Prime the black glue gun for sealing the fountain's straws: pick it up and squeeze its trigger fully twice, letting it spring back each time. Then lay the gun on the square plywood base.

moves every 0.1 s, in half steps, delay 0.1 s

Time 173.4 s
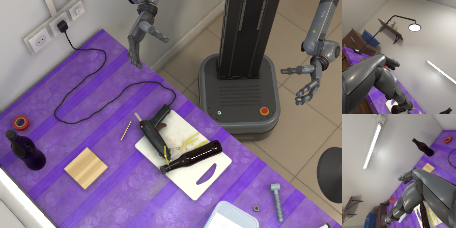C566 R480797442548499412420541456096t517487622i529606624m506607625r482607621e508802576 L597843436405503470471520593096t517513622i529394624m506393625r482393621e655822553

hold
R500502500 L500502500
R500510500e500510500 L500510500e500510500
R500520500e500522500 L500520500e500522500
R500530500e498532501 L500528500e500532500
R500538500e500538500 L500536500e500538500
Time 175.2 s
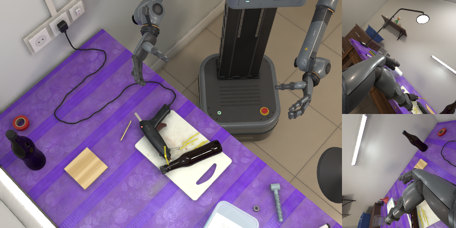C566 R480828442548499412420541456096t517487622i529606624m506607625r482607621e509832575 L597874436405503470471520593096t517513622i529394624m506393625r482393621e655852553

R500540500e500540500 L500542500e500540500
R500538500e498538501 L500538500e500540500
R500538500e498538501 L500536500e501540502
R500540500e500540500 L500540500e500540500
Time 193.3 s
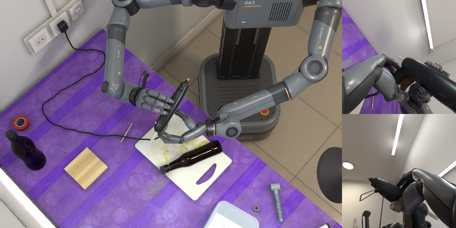C566 R495832413591495459479409465043t518515624i526574624m506574624r485574621e453833519 L490850405415481550552486584070t516497624i528409625m506411624r484411621e618843449

Rt503536490i499481495r499496499 L509502495t500504500i500495500m500496500r500495500
Ri499481495r499496499 L521504488i500504500
Ri499481495r499496499 L538508478t501499500m500502500
Ri499481495r499497500 L555510470t501502500i500501500m500499500r500499500
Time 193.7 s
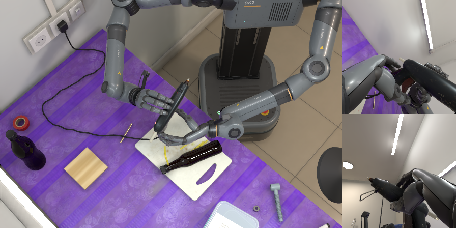C566 R494832413591495459479409465043t518515624i526574624m506574624r485574621e453833520 L493851404415481549552487584083t516503624i528403625m506403624r483403621e619843449

R496488498501502502500i499481495r499497500 L560502467
R488474495505506501500i499481495r499497500 L556492469i500498500m500498500r500498500
R473456490509510504500i499481495r499496499 L539486480t500502500i500498500m500498500r500497500
R465446483513514506500i499481495r499496499 L522482490m500498500r500498500
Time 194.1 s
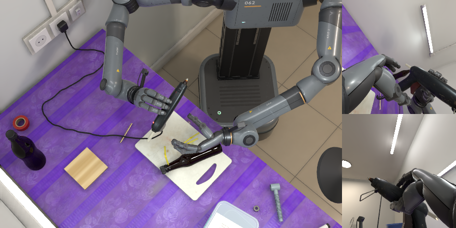C566 R492829411590497456479410462043t518515624i526574624m506574624r485574621e453830520 L505851397415481549552486584087t517505623i528401625m506402624r483402621e628841446

R461452472517518509500i499481495r499496499 L510486497
R459466461519522512500i499481495r499497500
R462484450520524514500i499481495r499497500 L500500500
R466502446519524517500i499481495r499496500
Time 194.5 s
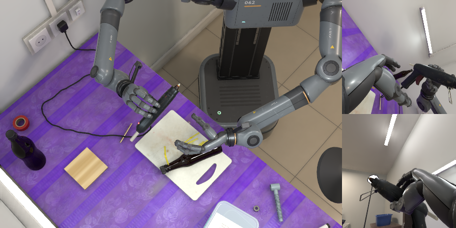C566 R483821404582511444480414453043t518515624i526574624m506574624r485574621e452818523 L507849396415481549552487584090t517506623i528400625m506400624r483400621e630839445

R464510447518526519500i499481495r499496499
R464514449519528517500i499481495r499496499
R463518452518528515500i499481495r499496499
R462520455520528514500i499481495r499496499
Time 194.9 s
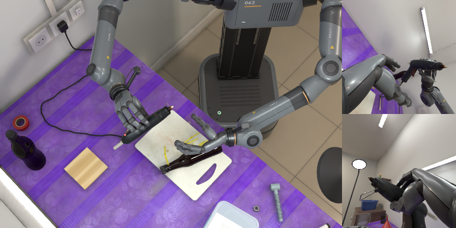C566 R475824391567530432480419445043t518515624i526574624m506574624r485574621e452810519 L507849396415481549552487584090t517506623i528400625m506400624r483400621e630839446

R460520459520528514500t502536489i499481495r499496499
R457522462519530512500i499481495r499496499
R457524465519530509500i499481495r499496499
R458526467521530508500t502536490i499481496r499496499
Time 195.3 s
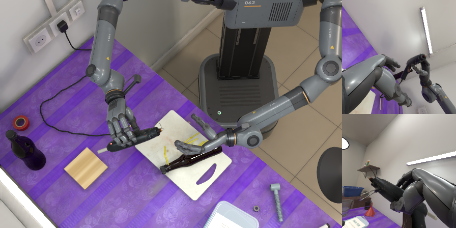C566 R465830382548546425475425438043t517515624i526574624m506574624r485574621e453805516 L507849396415481549552487584090t517506623i528400625m506400624r483400621e630839446

R454526469520530507500i499481496r499496499
R453530472520530507500i499481496r499496499
R453530474522530506500i499481495r499496499
R453530479521528504500i499481495r499496499
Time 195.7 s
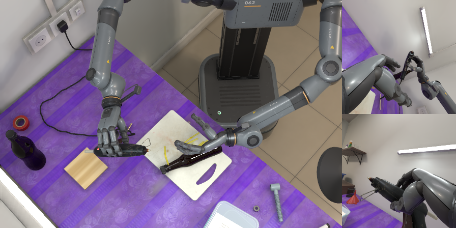C566 R454837375528560425464434434043t517516624i526575625m506574624r485574621e453803511 L507849396415481549552487584090t517506623i528400625m506400624r483400621e630839446

R458528483518526503500i499481495r499496499
R460526486517524502500t503536490i499481495r499496500
R459526489519522501500i499481495r499496500
R453526491521524500500i499481496r499496499
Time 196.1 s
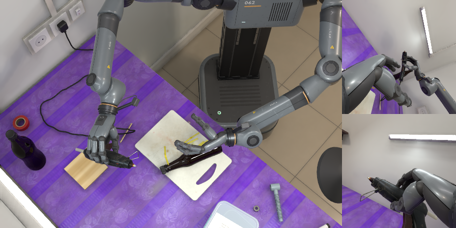C566 R443844372513570430452443433043t517515624i526574624m506574624r485575621e454802506 L507849396415481549552487584090t517506623i528400625m506400624r483400621e630839446

R448532491522526499500i499481496r499495499
R447538492524526498500i499481495r499495499
R446538495524526498500i499481495r499496499
R443538498523526496500i499481495r499496499
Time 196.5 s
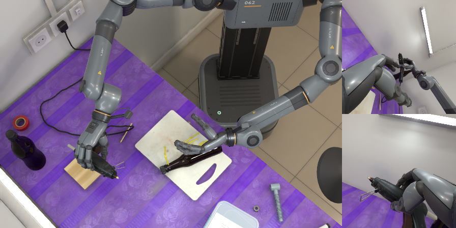C566 R431853370502581442438455436043t517516624i526574624m506575624r485574621e454807501 L507849396415481549552487584090t517506623i528400625m506400624r483400621e630839446

R443538501525526495500i499481495r499496499
R442538504526524494500i499481495r499496499
R443544505526524494500i499481495r499496499
R443556505525524495500i499481495r499496499
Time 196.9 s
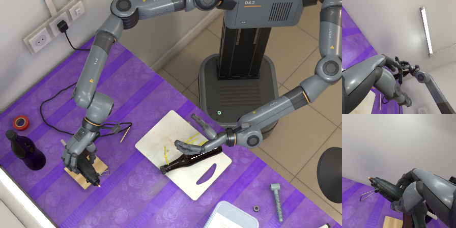C566 R417862371496591459424471442043t517516624i526574624m506575624r485575621e455815492 L507849396415481549552487584090t517506623i528400625m506400624r483400621e630839446

R449568504522520494500i499481495r499496499
R463584503519514496500i499481495r499496499
R477592504511510498500i499481495r499496499
R489588502504506500500i499481495r499496499
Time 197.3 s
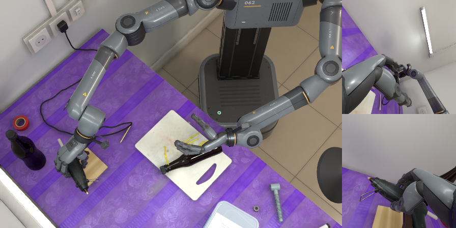C566 R408879372495597474416482449043t517516624i526574624m506575624r485575621e459823481 L507849396415481549552487584090t517506623i528400625m506400624r483400621e630839446

R497572502i499481495r499496499
R501548502i499481495r499496500
R499528503i499481495r499496500
Ri499481495r499496499
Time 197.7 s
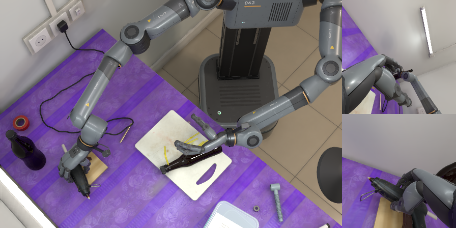C566 R407893372495597475415483451043t517516624i526574624m506575624r485575621e463830476 L507849396415481549552487584090t517506623i528400625m506400624r483400621e630839446

Ri499481496r499495499
R500496500501500502500i499481496r499495499
Ri499481496r499496499
R503496501i499481495r499496499
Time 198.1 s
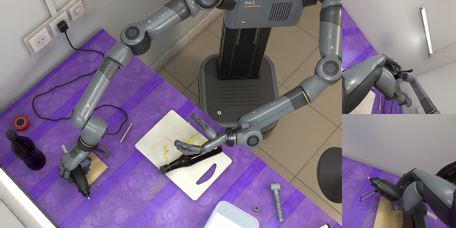C566 R406894372494597476415482451043t517516624i526575624m506575624r485575621e464831476 L507849396415481549552487584090t517506623i528400625m506400624r483400621e630839446

Ri499481495r499496499
Ri499481495r499496499
Ri499481495r499496499
Ri499481496r499496499
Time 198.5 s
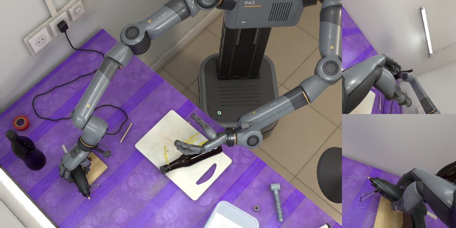C566 R407894372494597476415482451043t517516624i526574624m506575624r485575621e463831476 L507849396415481549552487584090t517506623i528400625m506400624r483400621e630839446

R501494502i499481496r499496499 L503498501
Ri499481496r499496499
Ri499481495r499496499
Ri499481495r498496499
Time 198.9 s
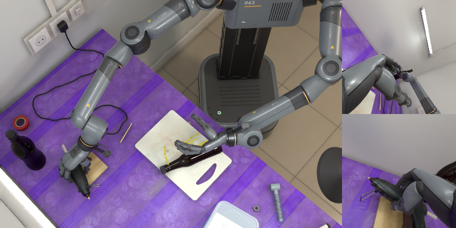C566 R407894372494597475415482451043t517516624i526575624m506575624r485575621e463830476 L507849396415481549552487584090t517506623i528400625m506400624r483400621e630839445

Ri499481495r498496499
Ri499481495r498496499
R503504501503498501500i499481496r498496500
R502514503505498504500i499481496r498496500
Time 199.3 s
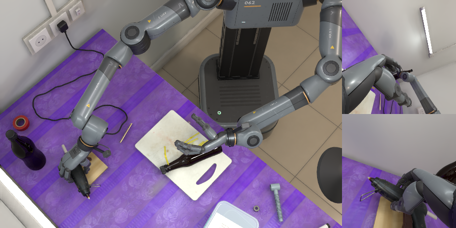C566 R407894372494597476415482451043t517516624i526575624m506575624r485575621e463830476 L507849396415481549552487584090t517506623i528400625m506400624r483400621e630839445

R502524503505498504500i499481496r498496499
R502530503505496504500i499481495r499495499
R502528503i499481495r498495499
R502522503t502531492i499484496m500493498r499497499
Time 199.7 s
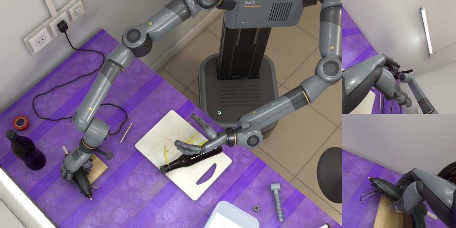C566 R407900373492597479417482448043t517516624i526575624m506575624r485575621e465832475 L507849396415481549552487584090t517506623i528400625m506400624r483400621e630839445

R501512502501500502500t501513498i500493499m500497499r499499500
Rt500499500i500501500m500501500r500501500
Rt500499500i500501500m500501500r500501500
Rt500499500i500502500m500502500r500502500
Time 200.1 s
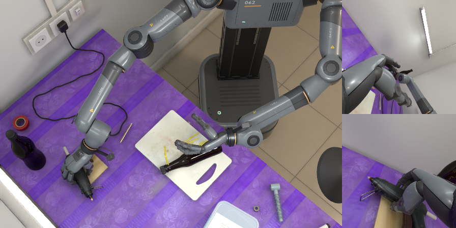C566 R407902373491597479417481448046t517514624i526576624m506576624r485576621e466834474 L507849396415481549552487584090t517506623i528400625m506400624r483400621e630839445

Rt500499500i500502500m500502500r500503500
Rt500496499i500504500m500504500r500505500
Rt500491499i501509500m500509500r499509500
Rt500492500i501510500m500510500r499509500
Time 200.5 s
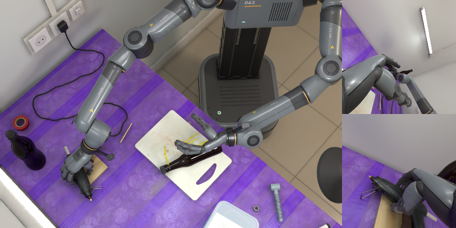C566 R407902373491597479417481448052t517511623i527580624m506580624r484580621e466834474 L507849396415481549552487584090t517506623i528400625m506400624r483400621e630839445

Ri501506500m500507500
Rt500499500
Rt500501500
hold
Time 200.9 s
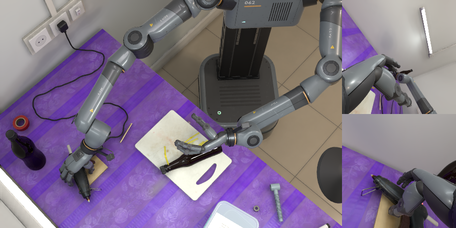C566 R407902373491597479417481448067t517505623i527588624m506588624r484588621e466834474 L507849396415481549552487584090t517506623i528400625m506400624r483400621e630839445

R500498500
hold
hold
hold
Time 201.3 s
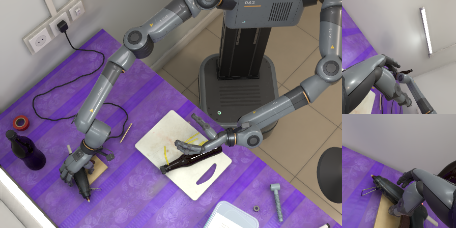C566 R407902373491597479417481448066t517505623i527588624m506588624r484588621e466834474 L507849396415481549552487584090t517506623i528400625m506400624r483400621e630839445

hold
hold
hold
hold
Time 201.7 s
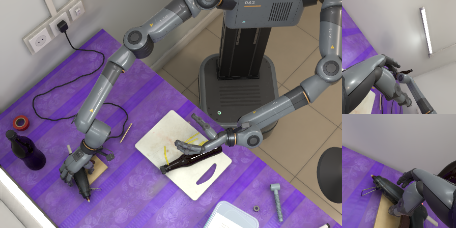C566 R407902373491597479417481448066t517505623i527588624m506588624r484588621e466834474 L507849396415481549552487584090t517506623i528400625m506400624r483400621e630839445

R501488502
R501474506t500499500i500501500m500501500r500501500
R504456511
R506442515t500498500i500502500m500502500r500502500
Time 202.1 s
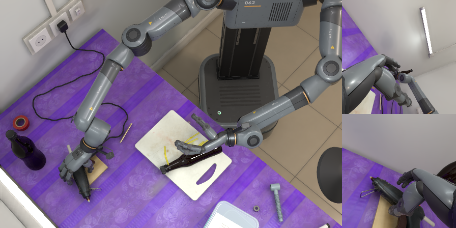C566 R407899374491597479417481448067t517505623i527588624m506588624r484588621e464832475 L507849396415481549552487584090t517506623i528400625m506400624r483400621e630839445

R507426517t500497500i500503500m500503500r500503500
R508418518t500498500i500502500m500502500r500502500
R510418517t500496500i500504500m500504500r500504500
R509428516t500498500i500502500m500502500r500502500
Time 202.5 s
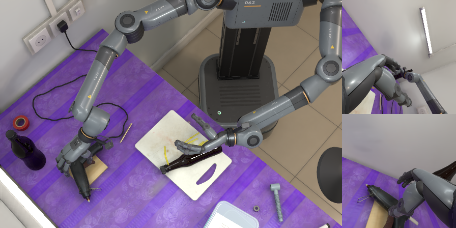C566 R408882378491597479417481448072t517503623i528591624m506591624r483591621e458823483 L507849396415481549552487584090t517506623i528400625m506400624r483400621e630839445

R504446511t500497500i500504500m500503500r500504500
R502466508t500498500m500502500
R502484503
hold
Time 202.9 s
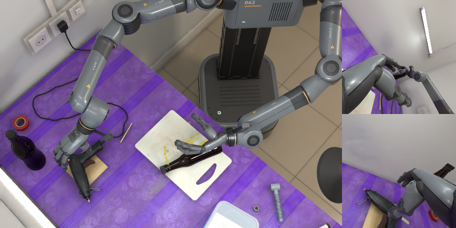C566 R410872380491597479416481448079t517499623i528595625m506594624r483595621e456817488 L507849396415481549552487584090t517506623i528400625m506400624r483400621e630839445

hold
hold
hold
hold
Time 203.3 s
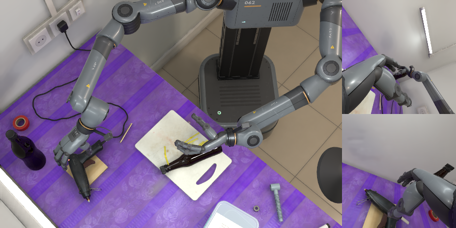C566 R410872380491597479416481448080t517499623i528595625m506595624r483595621e456816488 L507849396415481549552487584090t517506623i528400625m506400624r483400621e630839445

hold
hold
R500500500
hold
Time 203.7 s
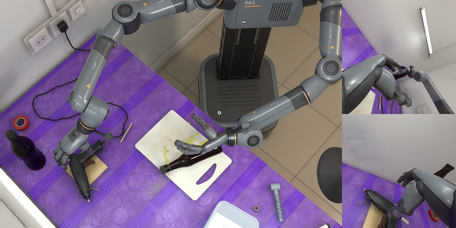C566 R410872380491597479416481448080t517499623i528595625m506595624r483595621e456816488 L507849396415481549552487584090t517506623i528400625m506400624r483400621e630839445

hold
hold
hold
hold
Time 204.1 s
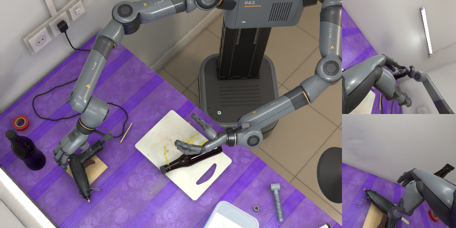C566 R410872380491597479416481448080t517499623i528595625m506595624r483595621e456817488 L507849396415481549552487584090t517506623i528400625m506400624r483400621e630839445

hold
hold
hold
hold
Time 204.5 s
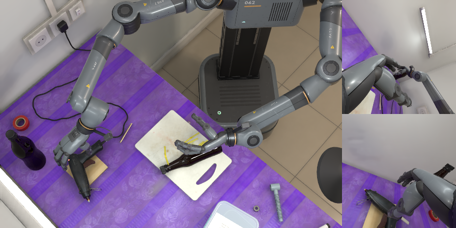C566 R410872380491597479416481448080t517499623i528595625m506595624r483595621e456817488 L507849396415481549552487584090t517506623i528400625m506400624r483400621e630839445

done
